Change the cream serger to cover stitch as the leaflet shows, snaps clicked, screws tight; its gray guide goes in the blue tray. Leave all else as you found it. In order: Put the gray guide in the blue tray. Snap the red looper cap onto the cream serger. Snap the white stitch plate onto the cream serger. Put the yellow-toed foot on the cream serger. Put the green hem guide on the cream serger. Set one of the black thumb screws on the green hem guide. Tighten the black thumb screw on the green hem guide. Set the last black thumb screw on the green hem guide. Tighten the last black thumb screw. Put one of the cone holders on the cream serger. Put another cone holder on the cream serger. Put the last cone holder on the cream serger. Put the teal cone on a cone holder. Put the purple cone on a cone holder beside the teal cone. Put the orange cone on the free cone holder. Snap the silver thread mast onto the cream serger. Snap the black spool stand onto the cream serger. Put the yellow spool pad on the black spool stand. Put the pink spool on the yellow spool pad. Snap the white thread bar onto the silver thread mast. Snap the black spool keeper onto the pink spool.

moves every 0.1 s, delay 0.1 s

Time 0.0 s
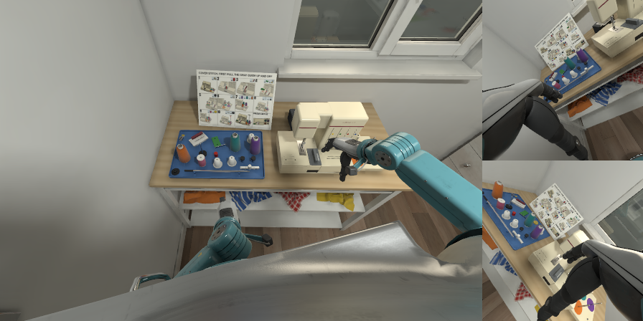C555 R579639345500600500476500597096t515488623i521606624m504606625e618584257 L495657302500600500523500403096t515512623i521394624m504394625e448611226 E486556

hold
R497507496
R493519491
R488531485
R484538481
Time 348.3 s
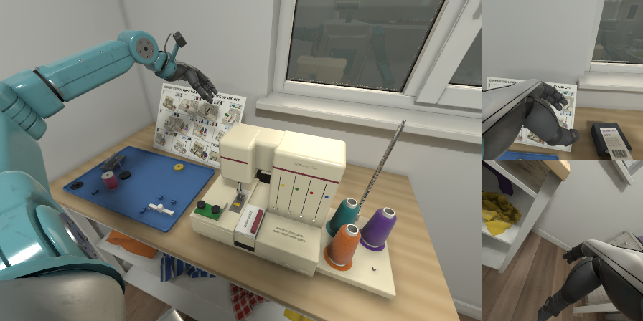C537 R613664216500600500568500574096t515488623i521606624m504606625e563595137 L475555408560580497501495400052t515487624i524420626m506420625e407532325 E543537

L453524514500496516500
L453526510499496515500
L453526506499495514500
L452528504499495513500
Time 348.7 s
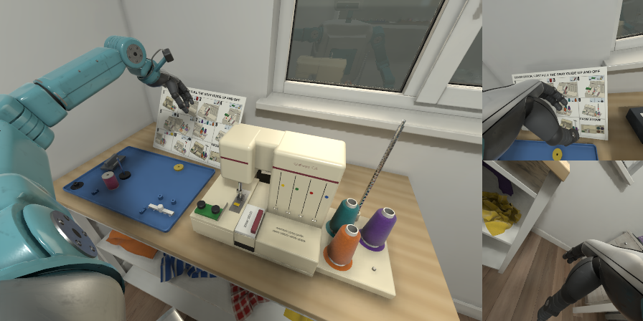C537 R613664216500600500568500574096t515488623i521606624m504606625e563595138 L454565413542591499507496400052t515487624i524420626m506420625e408545326 E543537

L450529500499494513500
L450527498499494512500
L450527496499493511500
L450528495499493511500
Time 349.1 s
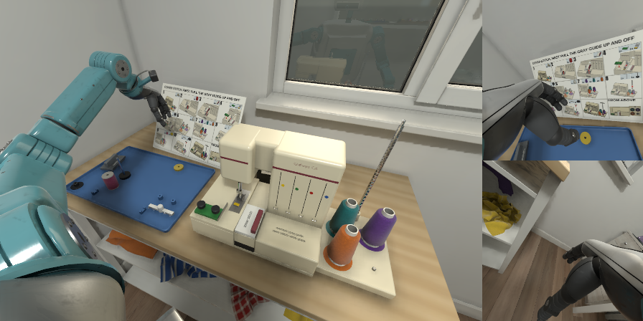C537 R613664216500600500568500574096t515488623i521606624m504606625e563595138 L432577412526597500517496401052t515487624i524420626m506420625e408559323 E543537

L451527493500493510500
L451527492500493510500
L451527491499493509500
L451527490499493509500
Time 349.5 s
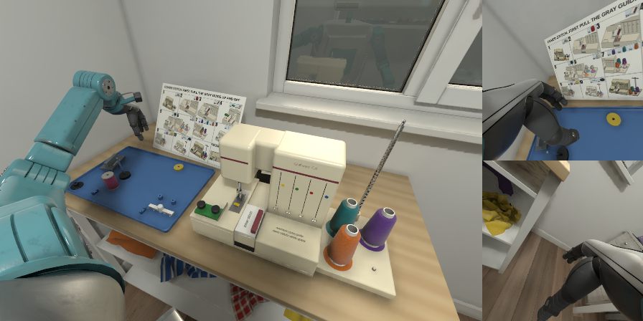C537 R613664216500600500568500574096t515488623i521606624m504606625e563595138 L411589409513599501527498404052t515487624i524420626m506420625e406567318 E543537

L452527489499493508500
L455526489499493507500
L463520491499494506500
L473515494499496505500
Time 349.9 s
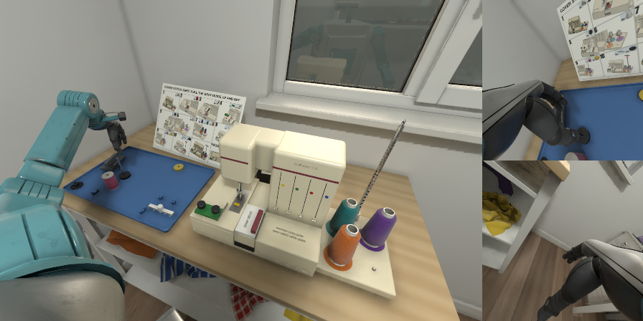C537 R613664216500600500568500574096t515488623i521606624m504606625e563595138 L394599405504600500535499406052t515487624i524420626m506420625e404572314 E543537

L486508497500498503500e496500495
hold
L500499500
hold
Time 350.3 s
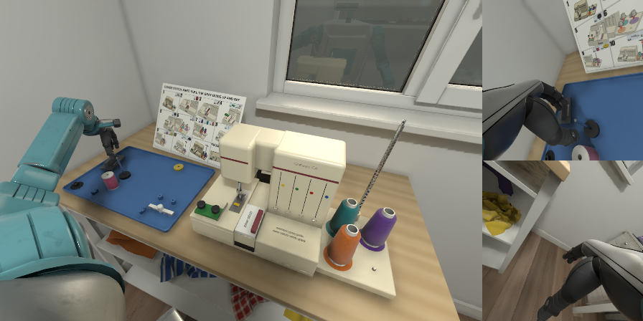C537 R613664216500600500568500574096t515488623i521606624m504606625e563595138 L388601404500600501537500407052t515487624i524420626m506420625e403572311 E543537

L500502500
L501513500
L502525500
L502531501
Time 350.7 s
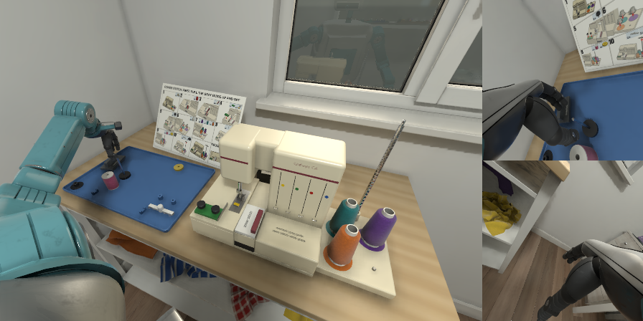C537 R613664216500600500568500574096t515488623i521606624m504606625e563595138 L388605404500600501537500407052t515487624i524420626m506420625e403573311 E543537

L501532501499499501500
L500529500
L500525500500500500500
L500523500
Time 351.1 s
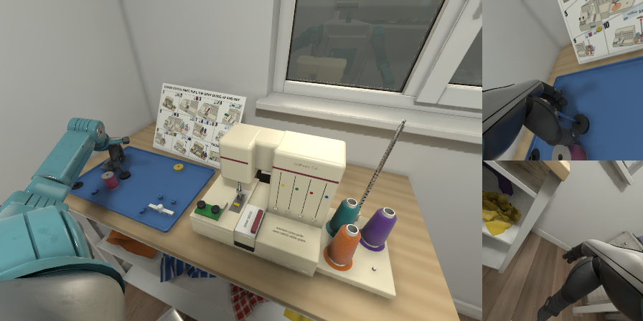C537 R613664216500600500568500574096t515488623i521606624m504606625e563595138 L389619404500600499538500407052t515487624i524420626m506420625e406578310 E543537

L500522500
L501522500
L500520500
L500512500
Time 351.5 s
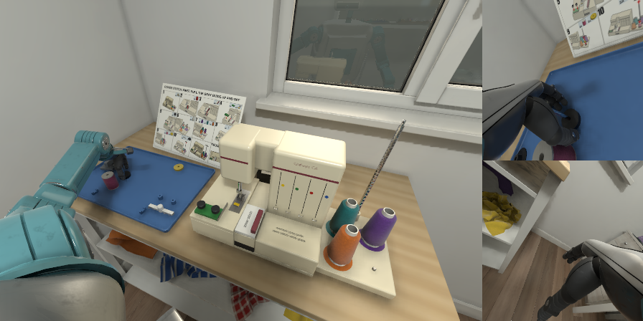C537 R613664216500600500568500574096t515488623i521606624m504606625e563595138 L389627404500600499538500407052t515487624i524420626m506420625e407580310 E543537

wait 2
Lt500496500i500503500m500503500
Lt500494500i500505500m500505500
hold
Lt500496500i500506500m500505500
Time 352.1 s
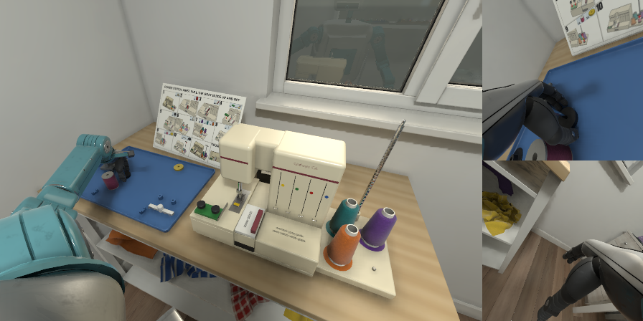C537 R613664216500600500568500574096t515488623i521606624m504606625e563595138 L389629404500600500538500407047t515484624i524421626m506422625e408581310 E543537

Lt500496500i500506500m500505500
Li500506500m500505500
Lt500496500i500507500m500502500
Lt500501500i500507500m501500500
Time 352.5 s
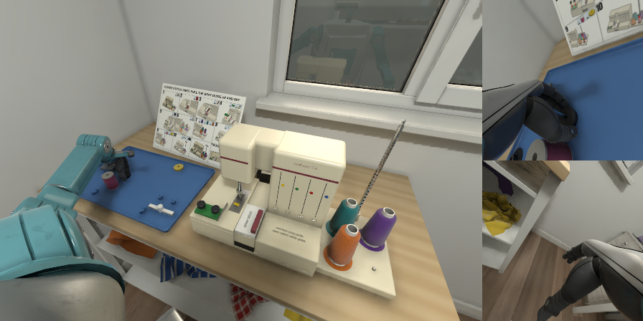C537 R613664216500600500568500574096t515488623i521606624m504606625e563595138 L389629404500600500538500407038t515480624i524427626m506427626e408581310 E543537

Lt500499500i499503500m500501500
Lt500495499i499503499m500504499
Lt501489498i499504498m500505498
Lt501487498i499505498m500505498
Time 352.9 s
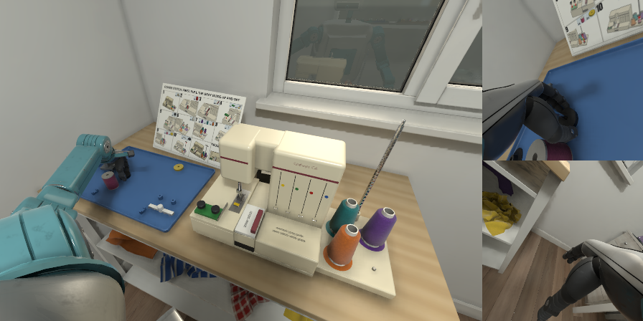C537 R613664216500600500568500574096t515488623i521606624m504606625e563595138 L389629404500600500538500407036t515480624i524430626m506429625e408581310 E543537

hold
Li499506499m500505499
Lt501490498
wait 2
L500488500499502500500
L500476500498504500500
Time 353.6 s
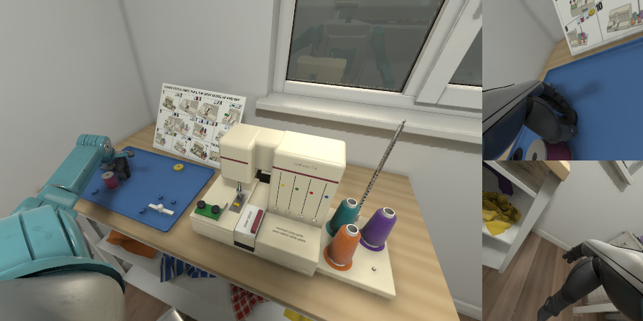C537 R613664216500600500568500574096t515488623i521606624m504606625e563595138 L389629404500600499538500407035t515479624i524430625m506429625e408581310 E543537

L501473501496509500500
L502479501493514499500
L502482502491516499500
L502483502491517500500
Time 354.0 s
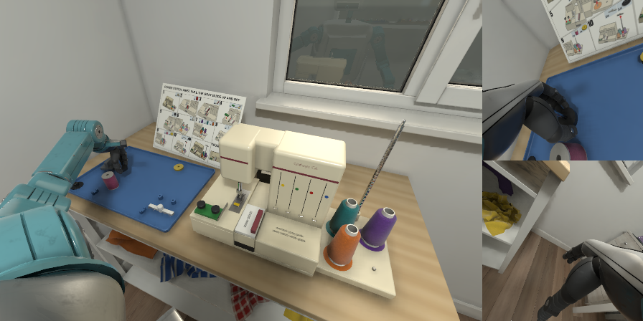C537 R613664216500600500568500574096t515488623i521606624m504606625e563595137 L390618404500600490520490402035t515479624i524430625m506429625e406573314 E543537

L503484501491517501500
L504484500491517502500
L507484497492517502500
L511485493493517501500
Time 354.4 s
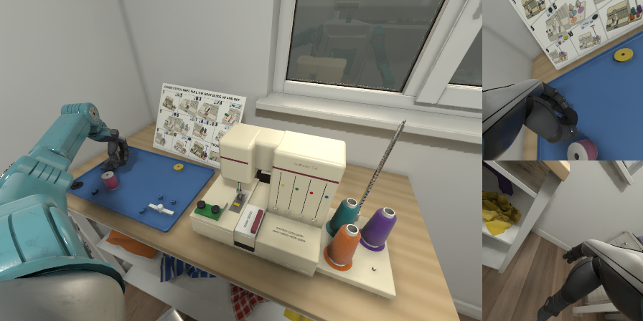C537 R613664216500600500568500574096t515488623i521606624m504606625e563595137 L391611403493597478495478403035t515479624i524430625m506429625e407563321 E543537

L519486487494518500500
L527486482495519500500
L534487476496519500500
L539487471497518499500
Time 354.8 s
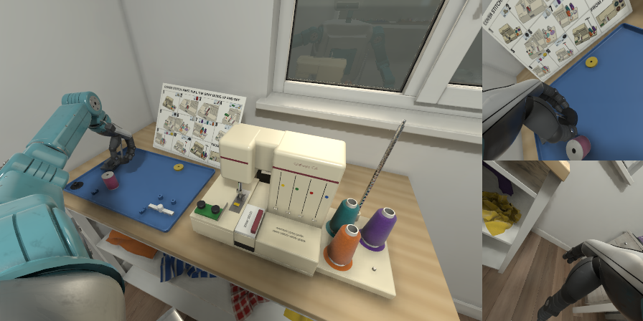C537 R613664216500600500568500574096t515488623i521606624m504606625e563595138 L402605396486596475469471409035t515479624i524430625m506429625e405565318 E543537

L542488468498516498500t500489498
L544490466498515498500
L545492466498514497500e497516485
L545492466499513496500
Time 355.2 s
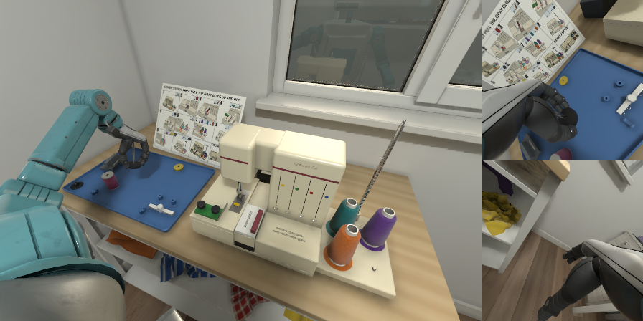C537 R613664216500600500568500574096t515488623i521606624m504606625e563595138 L420600382482595477448470420035t515479624i524430625m506429625e403574311 E543537

L544493466499513496500
L544494466499512496500e496505489
L545494466499511495500e495502490
L545494466499510495500e494499492
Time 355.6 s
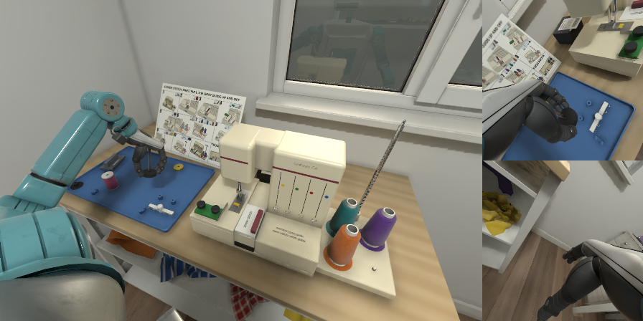C537 R613664216500600500568500574096t515488623i521606624m504606625e563595138 L439598368482596480433473431035t515479624i524430625m506429625e402577306 E543537

L545496466498510495500e495497495
L545496466498510495500e498499498
L545495466499510495500e502502501
L545495465499510495500e504502504
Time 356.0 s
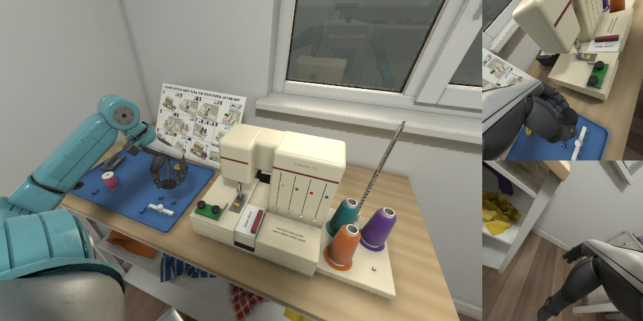C537 R613664216500600500568500574096t515488623i521606624m504606625e563596138 L457596354485597481422476442035t515479624i524430625m506429625e401577305 E543537

L545495466498510494500e504499508
L545495466498510494500
L545495466498510495500
L546495466498510495500
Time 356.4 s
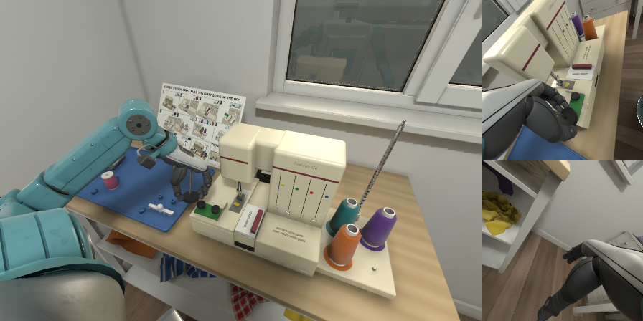C537 R613664216500600500568500574096t515488623i521606624m504606625e563595137 L476593339488598482412481456035t515479624i524430625m506429625e403574310 E543537

L546495467498510495500e511488523
L545495467498509495500
L540495471498508495500
L534497476498507495500
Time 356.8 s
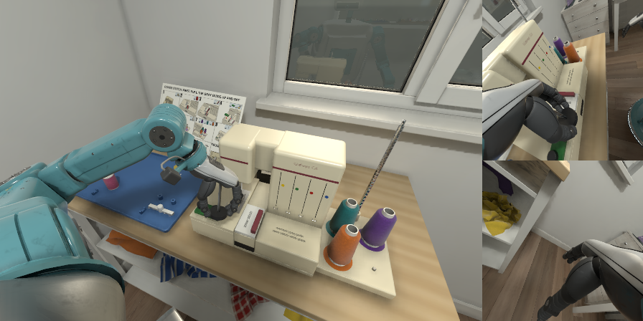C537 R613664216500600500568500574096t515488623i521606624m504606625e563595138 L494592326490598481406484469035t515479624i524430625m506429625e408565322 E543537

L531497479498506496500
L534497477497506496500
L540497475497507496500
L544498473498508496500
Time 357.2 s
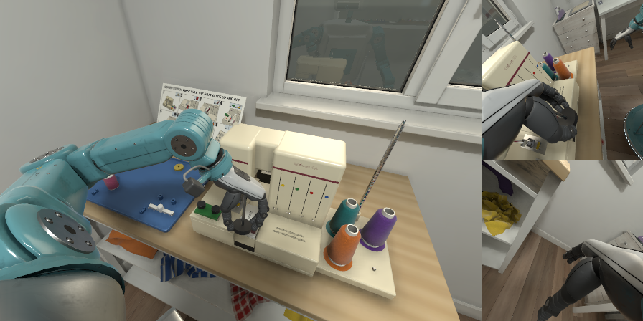C537 R613664216500600500568500574096t515488623i521606624m504606625e563595138 L506591317492597479403487478035t515479624i524430625m506429625e416564328 E543537

L547499472499508496500
L548500472499507496500
L549501473499507496500
L550502475500506496500
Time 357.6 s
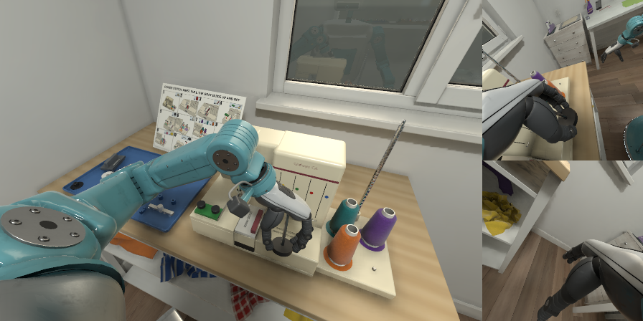C537 R613664216500600500568500574096t515488623i521606624m504606625e563595138 L526591305494597478401492489035t515479624i524430625m506429625e442578334 E543537

L551505478500505496500
L551508483501503497500
L552511488502500497500
L551516496504496497500
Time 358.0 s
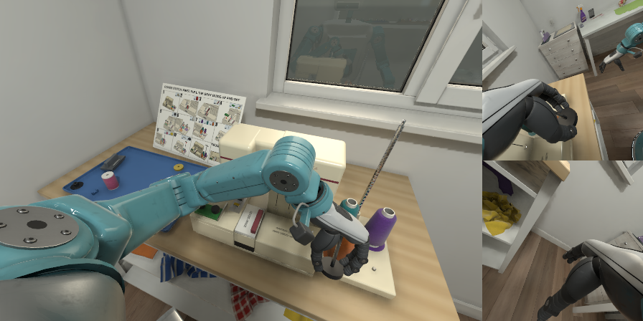C537 R613664216500600500568500574096t515488623i521606624m504606625e563595138 L551594296497598480400496495035t515479624i524430625m506429625e471584330 E543537

L548522505506492498500
L544526515507488499500
L541529522508485499500
L539530526509484500500
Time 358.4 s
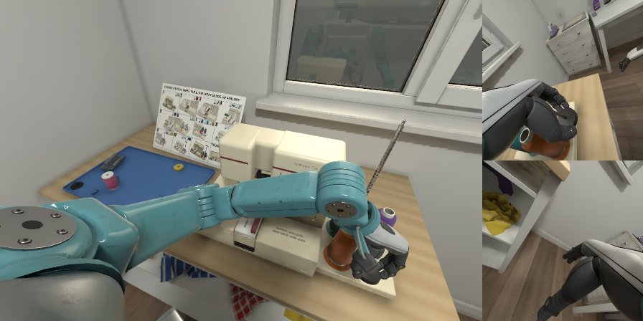C537 R613664216500600500568500574096t515488623i521606624m504606625e563595138 L570605301500599489402498480035t515479624i524430625m506429625e484586325 E543537

L537530526509484501500
L529528521507487500500
L518525514505491500500
L508518508
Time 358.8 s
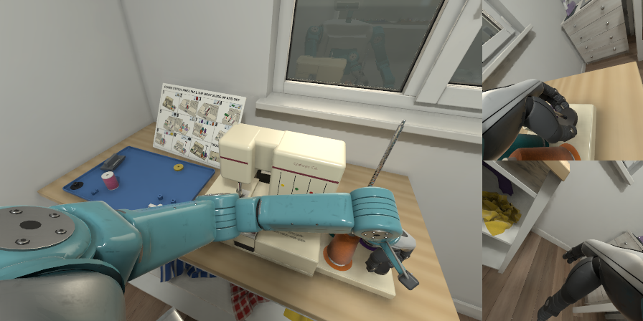C537 R613664216500600500568500574096t515488623i521606624m504606625e563595138 L583616310499600499407499463035t515479624i524430625m506429625e492587319 E543537

L503509505
hold
hold
hold
